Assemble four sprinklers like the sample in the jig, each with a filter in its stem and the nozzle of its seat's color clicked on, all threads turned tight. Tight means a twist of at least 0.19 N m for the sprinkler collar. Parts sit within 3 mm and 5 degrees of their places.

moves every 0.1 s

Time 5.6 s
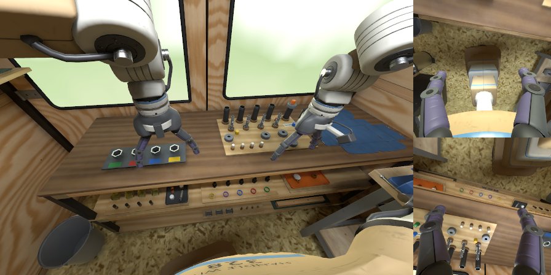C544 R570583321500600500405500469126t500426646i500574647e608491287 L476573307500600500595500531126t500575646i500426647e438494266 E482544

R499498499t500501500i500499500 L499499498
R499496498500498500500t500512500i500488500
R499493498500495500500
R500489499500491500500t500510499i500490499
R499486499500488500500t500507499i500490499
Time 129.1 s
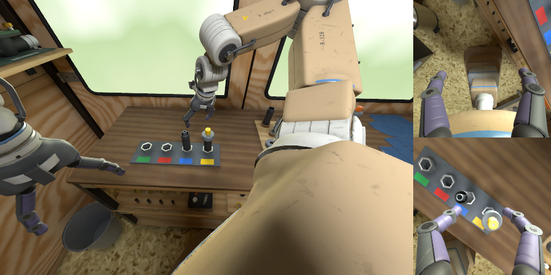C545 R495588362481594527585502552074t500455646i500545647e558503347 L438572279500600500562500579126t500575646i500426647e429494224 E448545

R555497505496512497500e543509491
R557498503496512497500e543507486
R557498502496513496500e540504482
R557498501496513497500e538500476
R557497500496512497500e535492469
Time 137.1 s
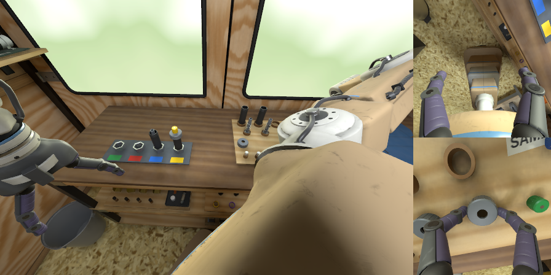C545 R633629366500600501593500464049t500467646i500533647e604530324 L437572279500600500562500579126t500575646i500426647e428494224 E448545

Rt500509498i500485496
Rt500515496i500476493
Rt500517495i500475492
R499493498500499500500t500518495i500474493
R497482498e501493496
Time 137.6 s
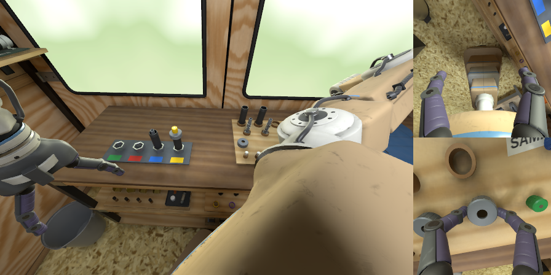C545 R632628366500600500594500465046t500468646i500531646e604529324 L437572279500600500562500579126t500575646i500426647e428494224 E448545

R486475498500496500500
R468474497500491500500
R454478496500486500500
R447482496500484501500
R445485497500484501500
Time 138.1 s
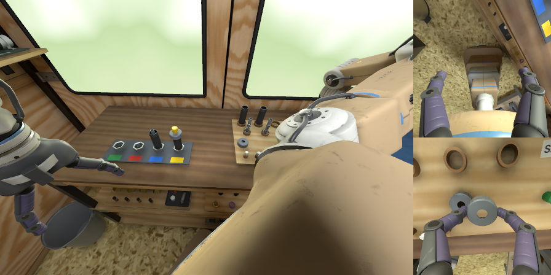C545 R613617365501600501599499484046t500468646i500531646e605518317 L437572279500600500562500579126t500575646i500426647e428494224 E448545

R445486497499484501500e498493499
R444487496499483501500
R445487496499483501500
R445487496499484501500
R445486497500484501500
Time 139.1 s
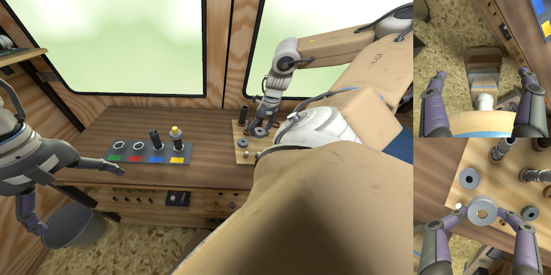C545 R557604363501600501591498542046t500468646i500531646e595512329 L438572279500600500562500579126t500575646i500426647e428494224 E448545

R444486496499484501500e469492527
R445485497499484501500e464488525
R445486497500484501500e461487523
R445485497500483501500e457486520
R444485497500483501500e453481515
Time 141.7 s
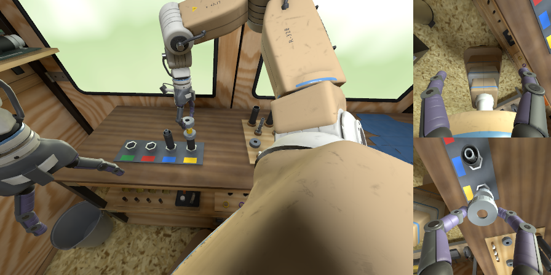C545 R482587359501600500535500593046t500468646i500531646e535498344 L438572279500600500562500579126t500575646i500426647e431494224 E448545

B540531500
B538529500
B533525500
B526520499
B516512500
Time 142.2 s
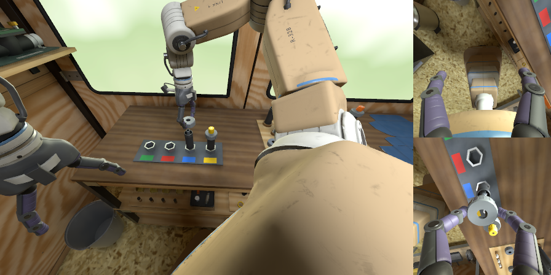C545 R483586359501600500536500593046t500468646i500531646e536498344 L439572279500600500562500579126t500575646i500426647e431494224 E448545

hold
hold
hold
hold
hold
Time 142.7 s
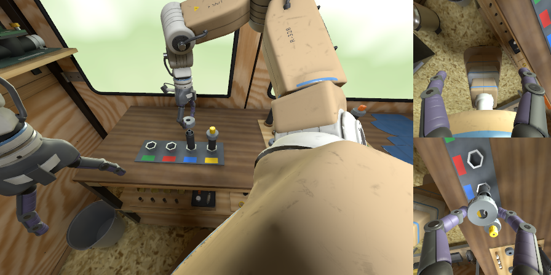C545 R482586359500600500536500593046t500468646i500531646e533498344 L438572279500600500562500579126t500575646i500426647e429494224 E448545

hold
hold
hold
R500505500
R500512501
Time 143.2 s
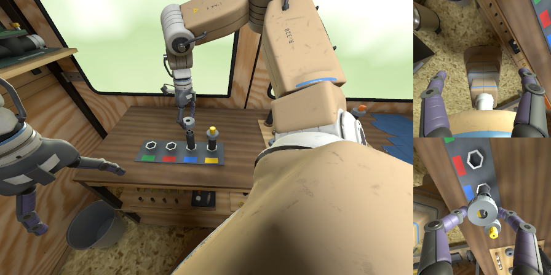C545 R482588360501600500535500594046t500468646i500531646e532499344 L438572279500600500562500579126t500575646i500426647e429494224 E448545

R500516501
R501513500
R501507498500500501500
hold
R500498498
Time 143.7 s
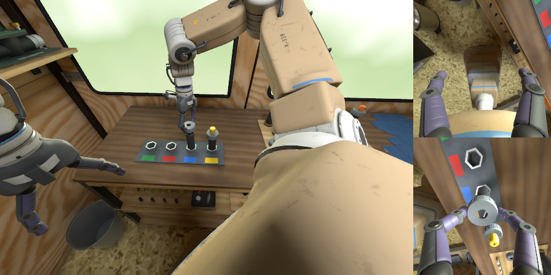C545 R482593360500600500536500593046t500468646i500531646e532501346 L438572279500600500562500579126t500575646i500426647e429494224 E448545

hold
R500499499
R500506501
R500512502
R500514501
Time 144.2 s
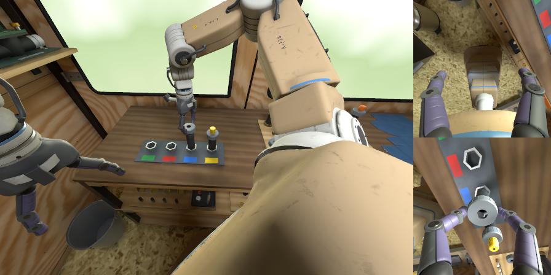C545 R482597361500600500536500593046t500468646i500531646e531503347 L438572279500600500562500579126t500575646i500426647e429494224 E448545

R501513499501500500500
R501512498
R501510498500503500500
R500506499500521500500 L500499498
R500501499501540501500e500510505
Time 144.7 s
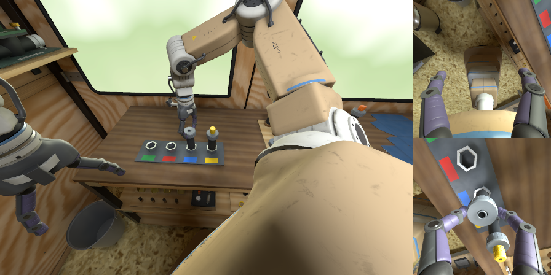C545 R482602361500600500553500585046t500469646i500531646e530506349 L438572279500600500562500579126t500575646i500426647e429494224 E448545

R500499499501553500500
R500500499500556500500
R500500499500558500500
R500499499501559500500e501511505
R500499499501559500500
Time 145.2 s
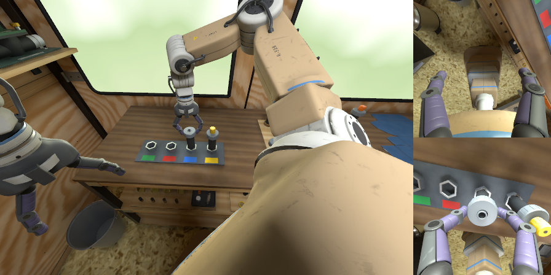C545 R482602361500600500600500500046t500469646i500531646e531510351 L438572279500600500562500579126t500575646i500426647e429494224 E448545

R500500498500558501500
R500499498500558501500
R500499498500559500500e498502501
R500500499500559500500
R500499499501558500500e497499499
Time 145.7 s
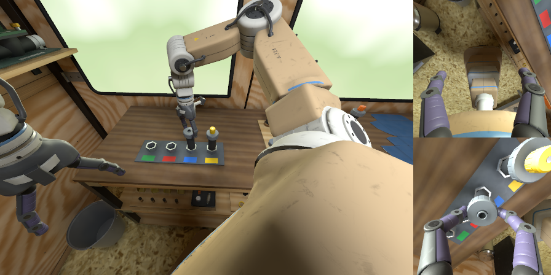C545 R482603361500600500550500413046t500469646i500532646e532513352 L438573279500600500562500579126t500575646i500426647e429494224 E448545

R500499499501557500500
R500499499501558500500e497499499
R500499499500559501500
R500499499500559501500
R500499499500558500500e497500499
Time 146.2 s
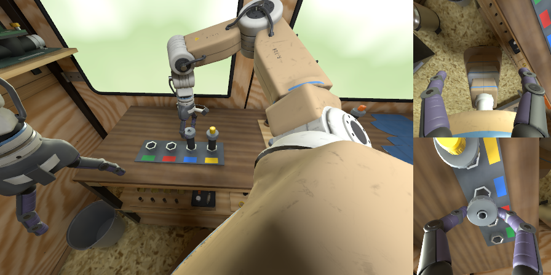C545 R482603361500600500451500413046t500469646i500531646e532513352 L438572279500600500562500579126t500575646i500426647e429494224 E448545

R500499499500559500500
R500499499501558500500e497499499
R501499498501559500500
R500499498500559500500
R500500498500558501500e498500500
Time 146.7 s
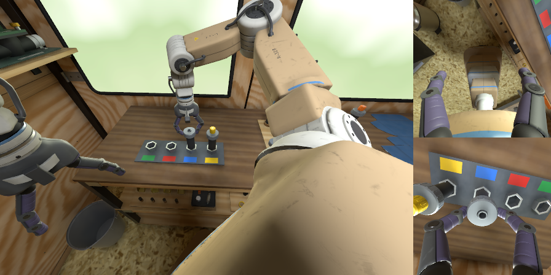C545 R482603361500600500400500499046t500469646i500531646e532513352 L438572279500600500562500579126t500575646i500426647e429494224 E448545

R500499499500558501500
R500499499500557500500
R500499499500555500500e497502500
R500499499501550500500
R500499499501531500500
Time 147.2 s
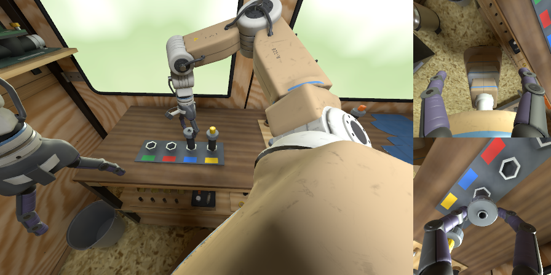C545 R482603361501600500441500581046t500469646i500531646e532513352 L438572279500600500562500579126t500575646i500426647e429494224 E448545

R501499499500513501500
hold
R500499499
R500499499501500500500t500513497i500481495
R500499499501501500500t500504499i500493499
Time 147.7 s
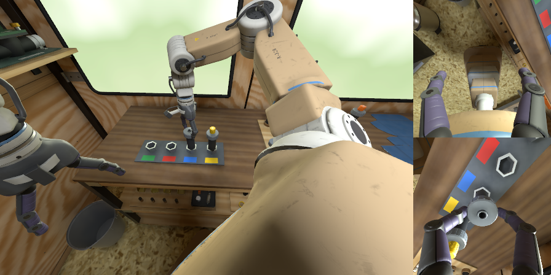C545 R482603361500600500446500584047t500468646i500531646e532513352 L438572279500600500562500579126t500575646i500426647e429494224 E448545

R500499499500502500500t500499500i500501500
R500499498500500500500t500497500i500503500
R500499498500495500500t500496500i500505500
R500499499501482500500t500495500i500506500
R501498499501468500500i500504500
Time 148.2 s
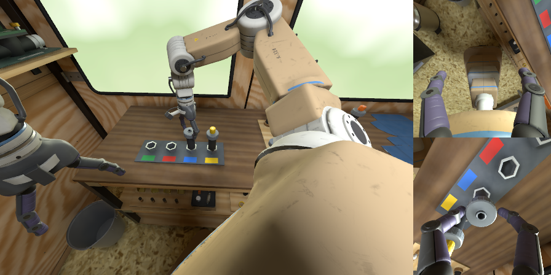C545 R482603361500600500434500575058t500462646i500537647e532513352 L438572279500600500562500579126t500575646i500426647e429494224 E448545

R501498498500455500500
R500498498500447500500
R500498499500444500500
R501498499500442499500
R501498498500442499500
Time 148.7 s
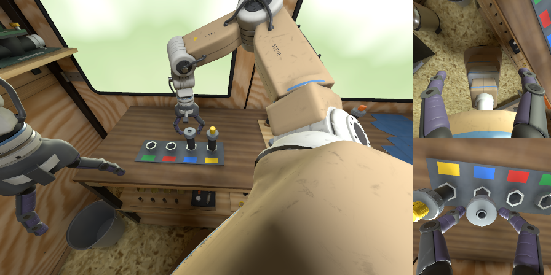C545 R482603361500600500401500488060t500461646i500538646e531509350 L438572279500600500562500579126t500575646i500426647e429494224 E448545

R500498498500441500500
R500498498500441500500
R500498499500441500500e497499499
R501498499500441500500e498503501
R501498499500441500500
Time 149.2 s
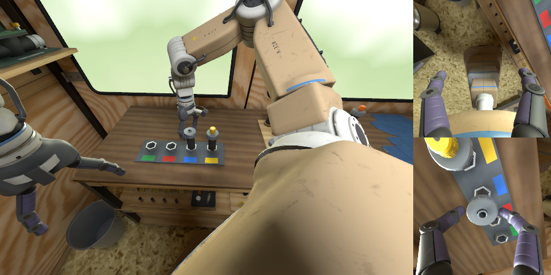C545 R482603361500600500461500408060t500461646i500538646e530506349 L438572279500600500562500579126t500575646i500426647e429494224 E448545

R500498498500442500500e497501500
R500498498500442499500
R501499498500443499500e498503501
R500498499500442500500
R501498499500442500500e500504502
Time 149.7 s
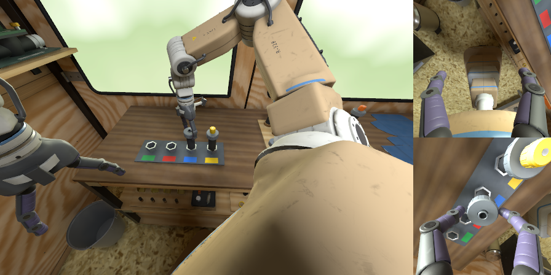C545 R482603361500600500560500420060t500461646i500538646e530506348 L438572279500600500562500579126t500575646i500426647e429494224 E448545

R500498499500441500500
R501499498500442500500e498502501
R500498498500443500500e498501500
R500498498500442500500e499503501
R500498499500443500500
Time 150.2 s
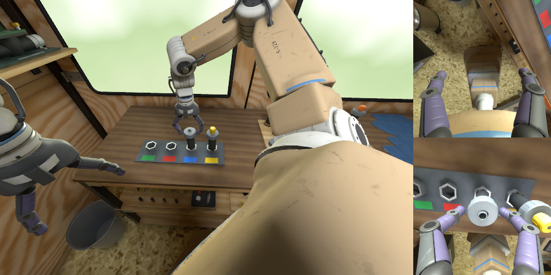C545 R482602361500600500599500511060t500461646i500538646e530506348 L438572279500600500562500579126t500575646i500426647e429494224 E448545

R501498499500450500500e498499499
R501498498500458500500
R500498498500476500500e499503502
R500498499500491500500
hold
